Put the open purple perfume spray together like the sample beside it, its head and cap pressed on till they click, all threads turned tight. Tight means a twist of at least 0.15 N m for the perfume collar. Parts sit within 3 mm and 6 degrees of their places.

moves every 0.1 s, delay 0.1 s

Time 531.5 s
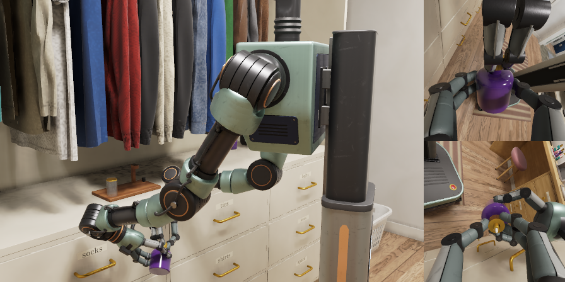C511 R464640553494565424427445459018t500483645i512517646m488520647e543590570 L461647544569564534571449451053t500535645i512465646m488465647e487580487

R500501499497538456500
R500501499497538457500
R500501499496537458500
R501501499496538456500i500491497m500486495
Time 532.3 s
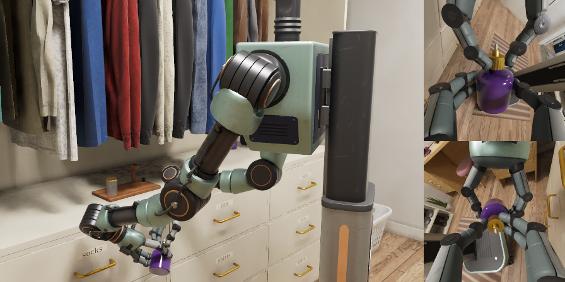C511 R463640553493565424437556554018t500482645i512516646m488519647e543590569 L462647544569564534571449450053t500536645i512465647m488465646e488580487

R501501499497537457500
R501501499496537456500
R500501500496537457500
R500502500496537457500
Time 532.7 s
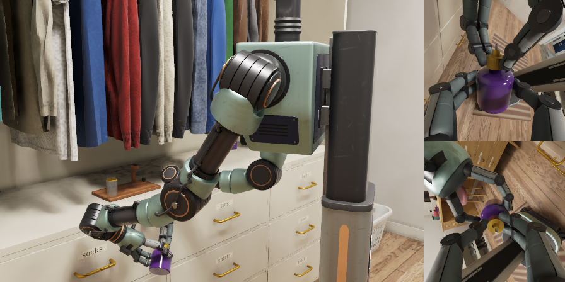C511 R463640553494565424512576564018t500482645i512516646m488519647e542590569 L462647543569564534570450450053t500536645i512466646m488466646e488581487

R500502499496538456500
R501501499496537457500
R501501499496537457500
R501501499496538457500t500513495i500494498m500488496
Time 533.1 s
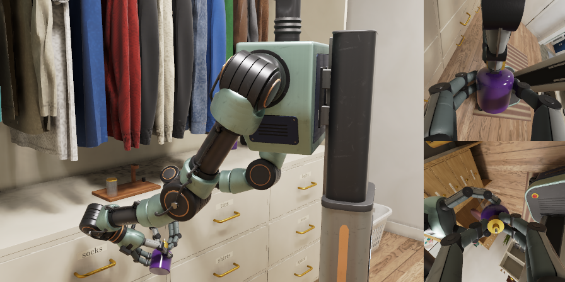C511 R463640553493565424581548534018t500482645i512515646m488519647e542589570 L462647543569564534570450450053t500536645i512466646m488466646e488581487

R501501499496537457500t500515494i500493497m500486495
R501501499496535459500t500511496i500496499m500489497
R500501499498523473500
R500500499500509490500
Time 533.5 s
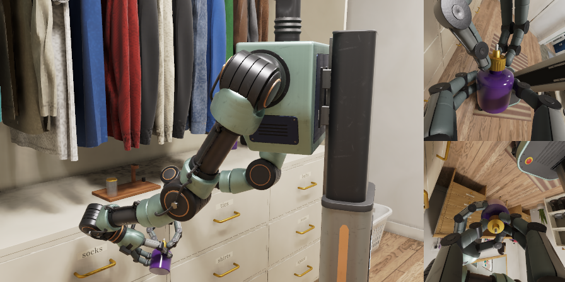C511 R463641553493565424600499491018t500482645i512516646m488520647e542589570 L462647543569564534571450450053t500536645i512466646m488466646e488581487

Ri500495498m500488496
R501500498500500500500
Rt500508497i500496498m500491497
R501501499500499501500t500503499i500499500m500497499
R501501499501495505500t500499500i500501500m500501500
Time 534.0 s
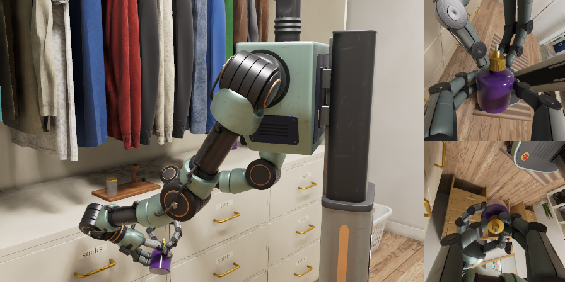C511 R463640553494565424599498489019t500482645i512517646m488520647e542589570 L462647543569564534571450450053t500536645i512466646m488466646e488581487

R501500498502483520500t500498500i500502500m500502500
R501499498503471535500t500497500i500503500m500503500
R501500498504463543500t500496500i500504500m500504500
R501500498505462544500m500503500
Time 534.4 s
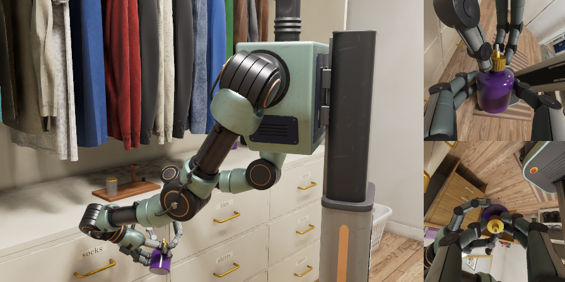C511 R463640553493565424590537524026t500478646i512520646m488523647e542590570 L462647543569564534571450450053t500536645i512466646m488466646e488581487

R501500498505461544500
R502500498504462543500t500499500i500502500m500500499
R502500498504461545500t500499500m500499499
R502500498504463544500
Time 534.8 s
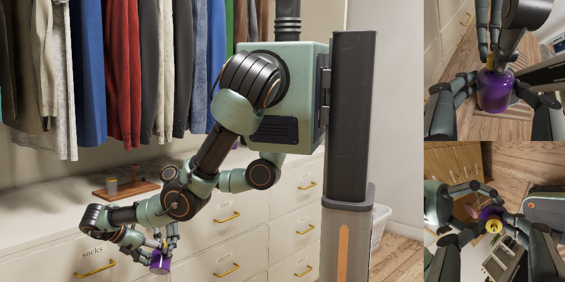C511 R463640553494565424527574561030t500476646i512522646m488524647e542589569 L462647543569564534571450450053t500536645i512466646m488466646e488581487

R502500499505463544500m500499500
R502500499505462544500
R502501499504462543500
R502501499504462543500
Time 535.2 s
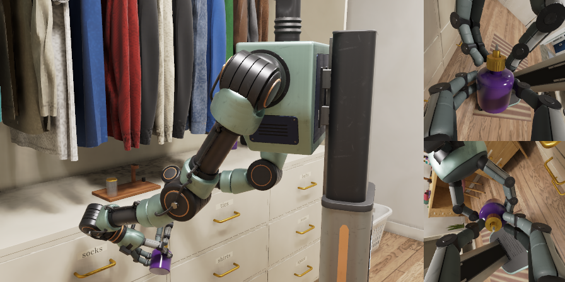C511 R464640553493565425448563559030t500476646i512523646m488524647e543590569 L462647543569564534571450450053t500536645i512466646m488466646e488581487

R502501499504462544500
R502501499505462545500
R501501499505462544500
R501501499505461545500
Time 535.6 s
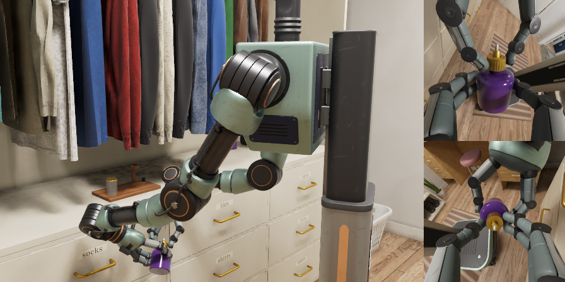C511 R464640553493565425402510518030t500476646i512523646m488523647e543590569 L462647543569564534571450450053t500536645i512466646m488466646e488581487

R500501499504461544500
R501501499504462543500
R500501500505462544500
R500501499505462545500
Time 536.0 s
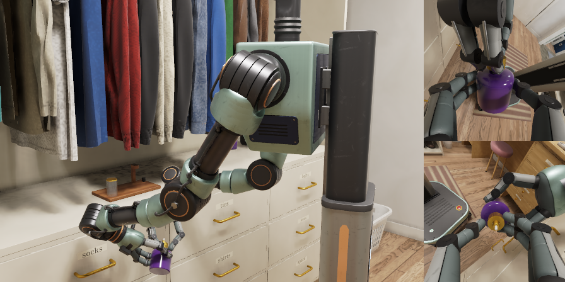C511 R464641553493565425420451465030t500476646i512523646m488523647e543590570 L462647543569564534571450450053t500536645i512466646m488466646e488581487

R500501499504462544500
R501501499504462543500
R500500499505462543500
R500500499505461545500
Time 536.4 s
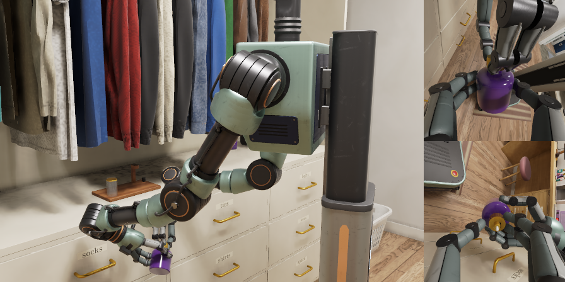C511 R463641553494565424489424436030t500476646i512523646m488523647e543590570 L462647543569564534571450450053t500536645i512466646m488466646e488581487

R499500499505462545500
R500500499504462544500
R500500498504461544500
R500500498504464541500m500499500
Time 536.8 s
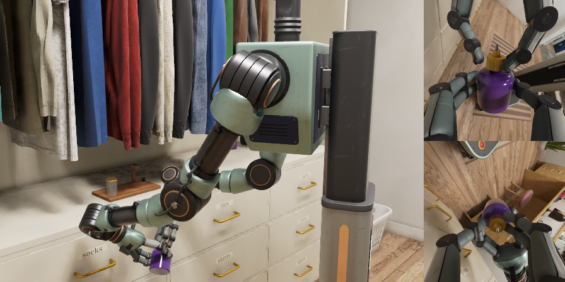C511 R463641553494565424567447449030t500476646i512523646m488524647e542589570 L462647543569564534571450450053t500536645i512466646m488466646e488581487

R500500498503478526500
R501500498502491511500
hold
hold
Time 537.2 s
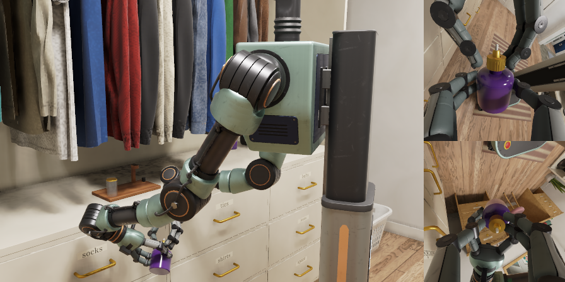C511 R463641553494566425586466463030t500476646i512523646m488523647e542589570 L462647543569564534571450450053t500536645i512466646m488466646e488581487

R501500499500501499500t500505500i500496500m500495500
R501500499499502498500i500495500
R501500499499503497500t500505500m500499500
R500501499500505494500t500505500i500495500
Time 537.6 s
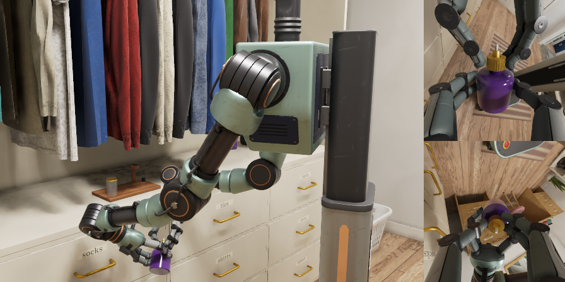C511 R463641553493565424584463461023t500480646i512519647m488522647e542590570 L462647543569564534571450450053t500536645i512466646m488466646e488581487

R501501499499516481500t500505500i500495500m500501499
R501501499497529466500t500506500i500501500
R502501499496537459500t500503499i500498499m500494499
R501500499496538457500t500508496i500493497m500489497
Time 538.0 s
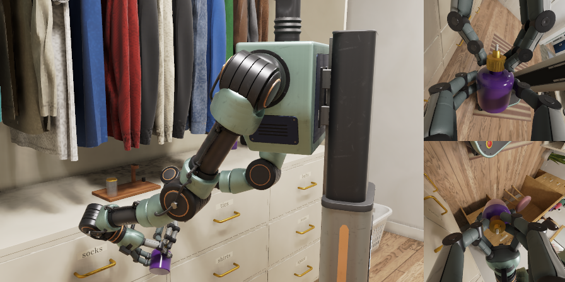C511 R463641553493565425545435439020t500484646i512519647m488524647e542590570 L462647543569564534571450450053t500536645i512466646m488466646e488580487

R501500498496538456500t500512494i500487496m500484496
R501500498496538456500t500513494i500487496m500484495
R501500499496538457500
R501500499496539456500
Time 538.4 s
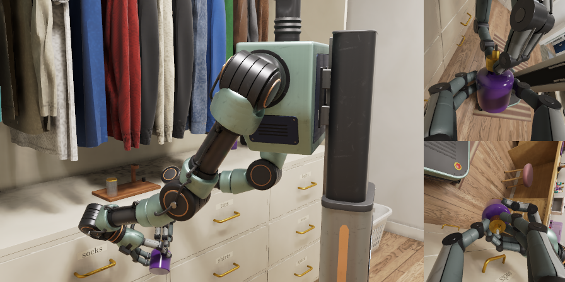C511 R464641553494565424466427440018t500485645i512517646m488522647e543590569 L461647544569564534571450450053t500536645i512466646m488466646e487580487

R500501499496539456500i500489496m500486496
R500501499496538457500
R500501500496538456500
R500501500496538456500
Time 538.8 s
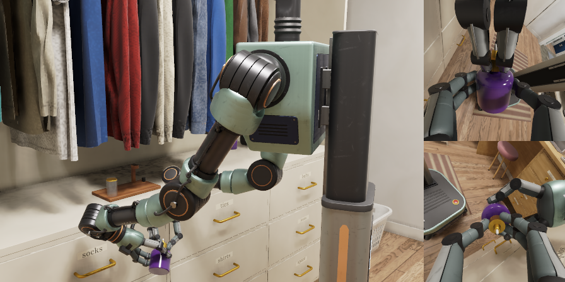C511 R464640552493565424408467480018t500484645i512517646m488521647e543590569 L461647544569564534571449451053t500535645i512465646m488465646e487580487

R500501500496537456500
R500501500496538456500
R500501500497538457500
R501501500497538456500t500515494i500492497m500489497
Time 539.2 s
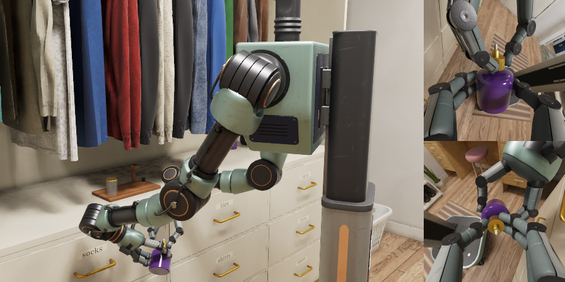C511 R464640552493565424410529533018t500483645i512515646m488520647e543590569 L462647544569564534571449451053t500535645i512465646m488465646e487580487

R501502500496537457500
R500502500496538456500
R500501500496538456500
R501501500496538456500
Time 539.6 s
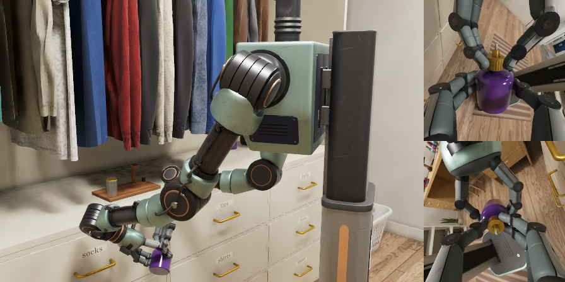C511 R463640552493565424470571564018t500483645i512516646m488520647e543590569 L462647544569564534571449450053t500536645i512465646m488466646e488580487

R501501500496537456500
R501502500496537456500
R501502500496537456500
R501501500496538456500
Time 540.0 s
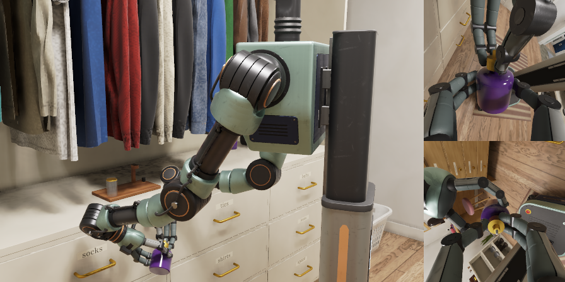C511 R463640552493565424549568554018t500483645i512516646m488520647e542589569 L462647544569564534570450450053t500536645i512466646m488466646e488581487

R501501500496538456500
R501501499496538456500
R501501499496538455500 Lt500461486i500533489m500533489
R501501499496535459500
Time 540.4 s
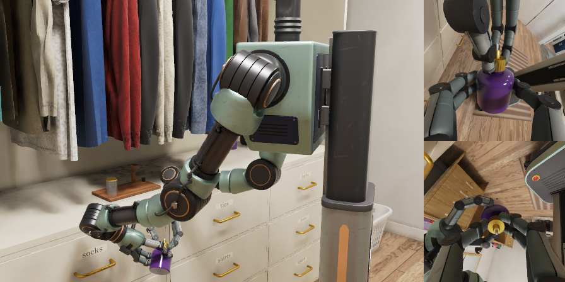C511 R463641553493565424597521510018t500483645i512516646m488520647e542589569 L462647543569564534570450450053t500536645i512466646m488466646e488581487

R501500499498523473500
R501500499t500513495i500494498m500490497
Rt500511495i500496498m500492497
R501500499500500500500
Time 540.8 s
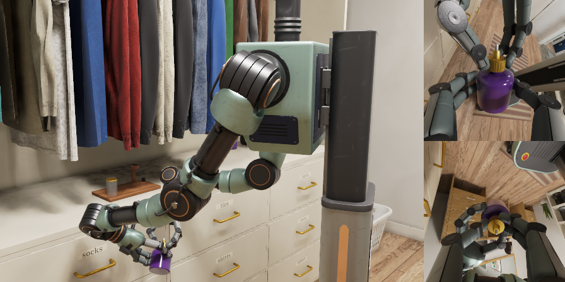C511 R463641553494565424599497489018t500483645i512517646m488521647e542589570 L462647543569564534570450450053t500536645i512466646m488466646e488581487

Rt500511496
Rt500508497i500495499m500493498
R501500499500499502500t500503499i500498499m500497499
R501500499501496506500t500499500i500501500m500501500
R501499499502484519500t500498500i500502500m500502500
R501499498504471534500t500497500i500503500m500503500
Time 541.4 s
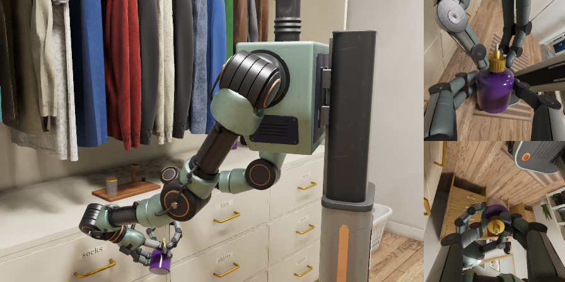C511 R463641553493565425600503494021t500482646i512518646m488522647e542589570 L462647543569564534571450450053t500536645i512466646m488466646e488581487

R501499498504463542500t500497500i500504500m500504500
R502500497505461544500i500503500m500502500
R502500498505461545500m500499500
R502500498504463544500
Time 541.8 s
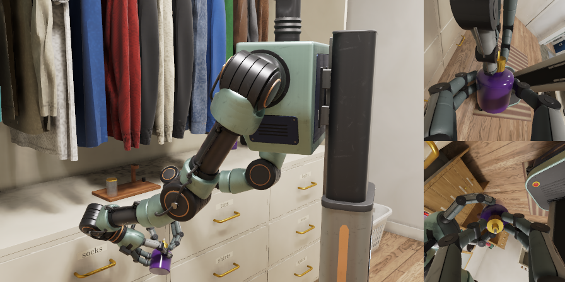C511 R463640552494566425572555542028t500478646i512521646m488525647e542590569 L462647543569564534571450450053t500536645i512466646m488466646e488581487

R502500499504462544500m500499500
R502500499504461544500
R502501499505462543500
R502501499505462544500
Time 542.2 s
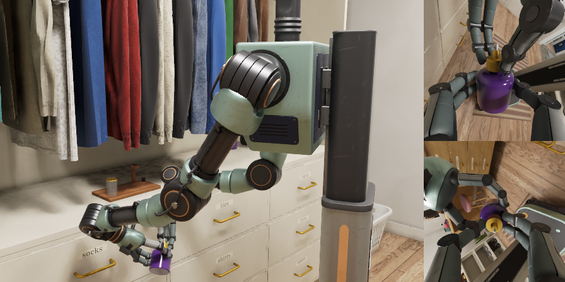C511 R463640552494565424497576565028t500478646i512521646m488524647e542590569 L462647543569564534571450450053t500536645i512466646m488466646e488581487

R502501498504463544500t500501499
R502501499504462544500
R502501499505461545500
R501501499505461544500
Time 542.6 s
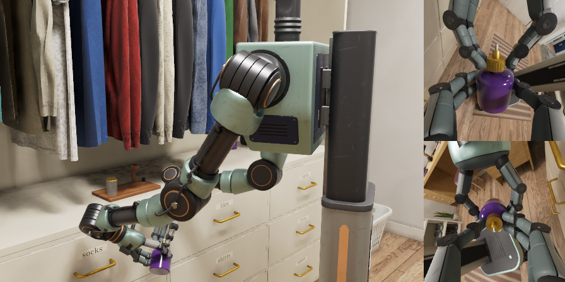C511 R464640552493565424424546547028t500478645i512521646m488524647e543590569 L462647543569564534571450450053t500536645i512466646m488466646e488581487

R501501499504462544500
R501501499504462543500t500499500
R501501500504462544500t500498500i500501500
R500501499505461544500
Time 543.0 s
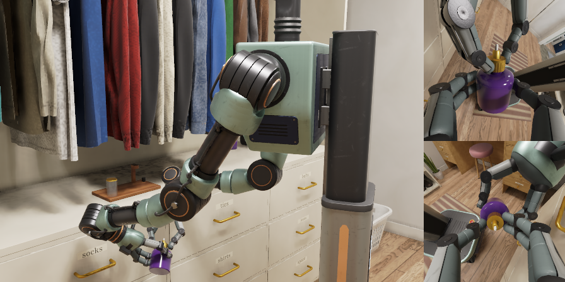C511 R464641553494565424401487497028t500478645i512522646m488524647e543590569 L462647543569564534571450450053t500536645i512466646m488466646e488581487

R500501499505462544500
R500501499504462544500
R500501499504462544500
R500500499505462544500
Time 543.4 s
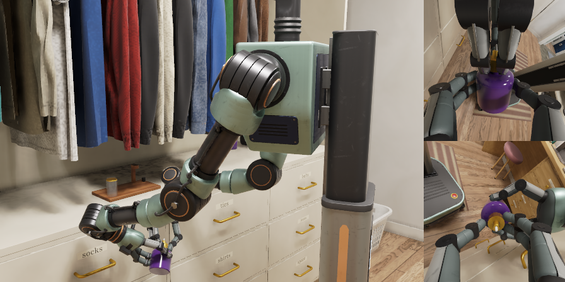C511 R463641553494565424443436450030t500476645i512523646m488524647e543590570 L462647543569564534571450450053t500536645i512466646m488466646e488581487

R500500499505463543500
R500500499504461545500i500499500
R500500499504462544500
R500500499505462544500
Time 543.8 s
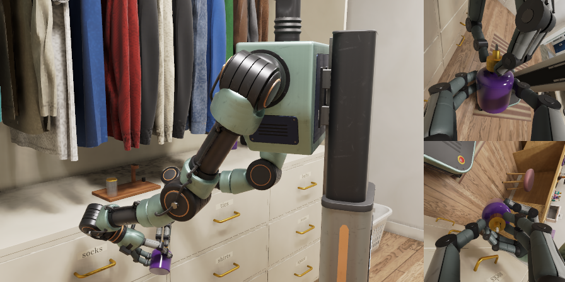C511 R463641553493565424521427435030t500476645i512523646m488524647e542590570 L462647543569564534571450450053t500536645i512466646m488466646e488581487

R500500498505462544500
R500500498504465541500m500499500
R500500498503477526500
R501500499501491510500
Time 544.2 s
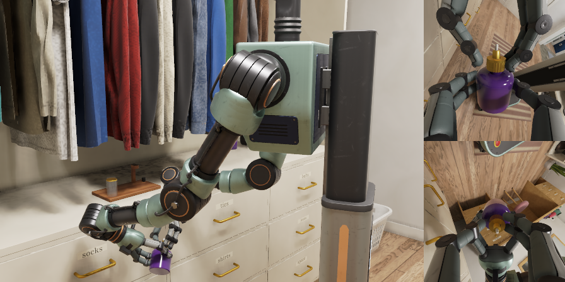C511 R463641553493565424584463460029t500476645i512522646m488524647e542589570 L462647543569564534571450450053t500536645i512466646m488466646e488581487

hold
hold
R501501498500501499500t500503501i500496501m500495500
R501501498500502498500t500504501
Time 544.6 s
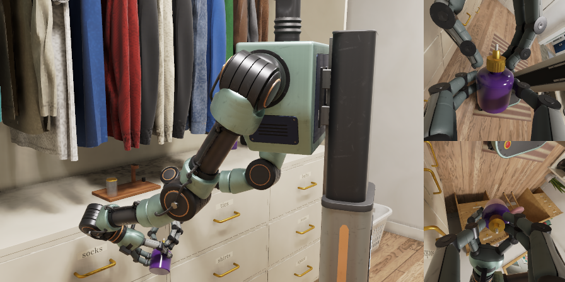C511 R463641553493565424586466463029t500476645i512522646m488523647e542589570 L462647543569564534571450450053t500536645i512466646m488466646e488581487

R501500498500503497500i500495500m500499500
R501500499500505494500t500505500i500494500
R501501499499517481500t500506499i500494499
R501501499497529466500t500506500i500499500
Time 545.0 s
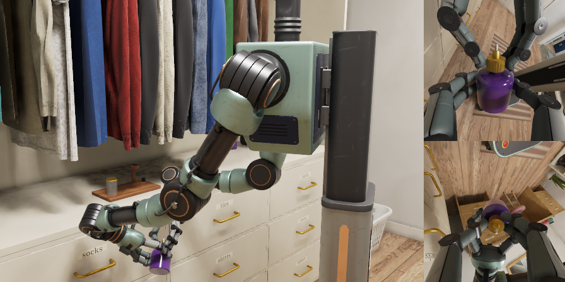C511 R463641553494565425581459458022t500481646i512518647m488522647e542590570 L462647543569564534571450450053t500536645i512466646m488466646e488581487

R501500499496537458500t500503498i500496498m500494498
R501500499496537457500t500507497i500492497m500488497
R501501499496538456500t500512494i500487495m500484495
R500500499496538456500t500513494
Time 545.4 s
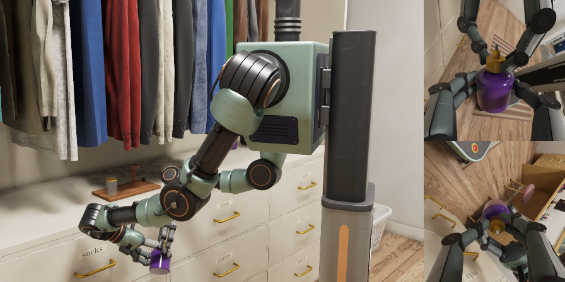C511 R464641553494565424516426435018t500484645i512516647m488522647e542590570 L461647543569564534571450450053t500536645i512465646m488466646e487580487

R500500499496538457500m500485495
R500500499496539457500t500512495i500488496
R501501500496538457500
R500501500496538456500
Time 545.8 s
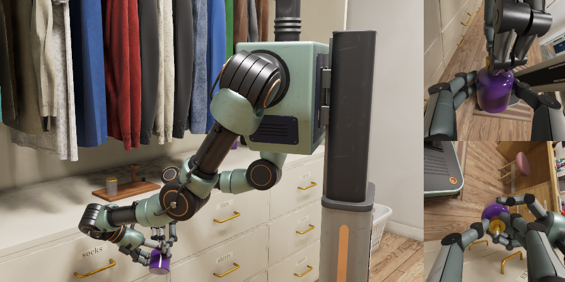C511 R464641552493565424438437452017t500484645i512516646m488522647e543590569 L461647544569564534571450451053t500535645i512465646m488465646e487580487

R500501500497538456500
R500501500497538456500
R501501500497538456500
R501501500496538456500
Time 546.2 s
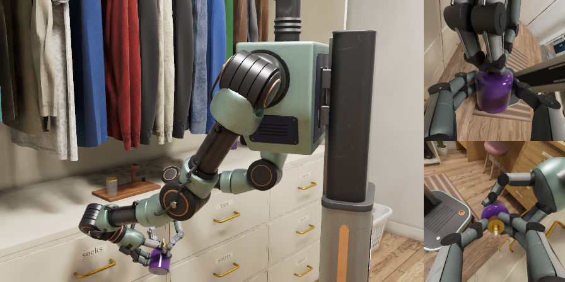C511 R464640552493565424401489500017t500483645i512514646m488520646e543590569 L461647544569564534571449451053t500535645i512465646m488465646e487580487

R501501500496538456500
R501502500496538455500t500515494i500491496m500488496
R501502500496538455500
R501501500497538456500
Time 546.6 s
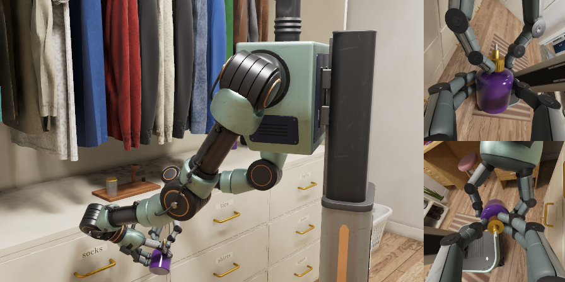C511 R463640552494565424427549548017t500483645i512514646m488520646e543590569 L462647544569564534571449450053t500535645i512465646m488465646e488580487

R501501500497538456500
R501501500496538456500
R501501500496538455500
R501501500496538456500
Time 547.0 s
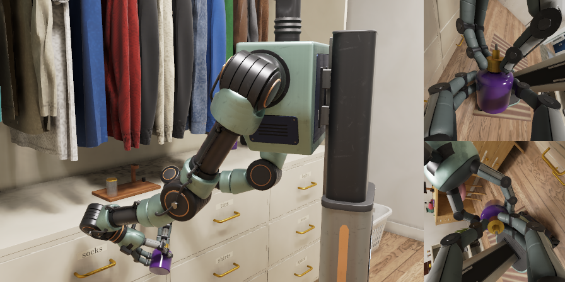C511 R463640552493565424500576565017t500483645i512514646m488520646e542589569 L462647544569563534570450450053t500535645i512465646m488465646e488581487

R501501499496538456500
R501501499496538456500
R501501499496537457500
R501501499496537457500
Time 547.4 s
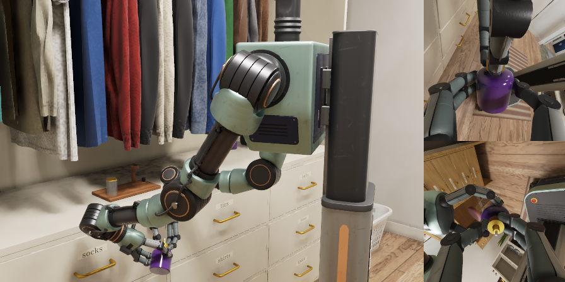C511 R463641552493565425574554540017t500483645i512514646m488520646e542589569 L462647543570563534570450450053t500535645i512465646m488465646e488581487

R502501500496538456500
R502500500496536459500
R501500499497523474500
R501500499499509489500
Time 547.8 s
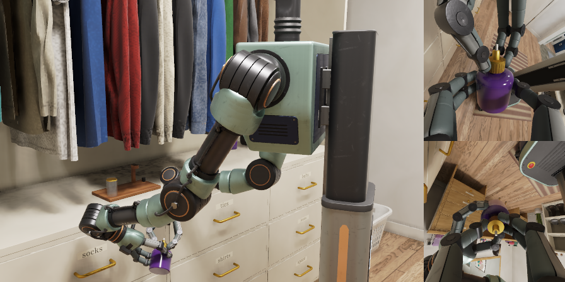C511 R463641552493565425600501492017t500483645i512514646m488520646e542589569 L462647543569563534570450450053t500535645i512465646m488465646e488581487

hold
hold
R501499499500499502500t500511496i500494498m500491497
R501499499500496505500t500504499i500498499m500497499
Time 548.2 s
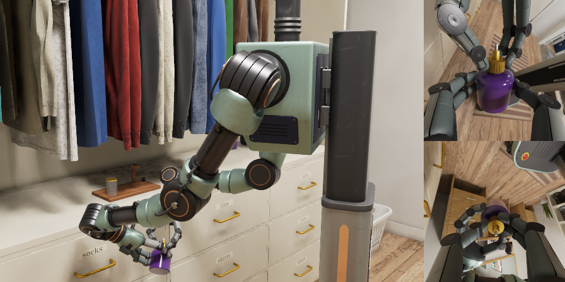C511 R463641552494565425599497489017t500483645i512514646m488520646e542589569 L462647543569563534571450450053t500535645i512465646m488465646e488581487

R501499498502484518500t500499500i500501500m500501500
R501499498504472532500t500498500i500502500m500502500
R501499498504466540500t500497500i500503500m500503500
R502500498504466540500t500497500i500503500m500504500
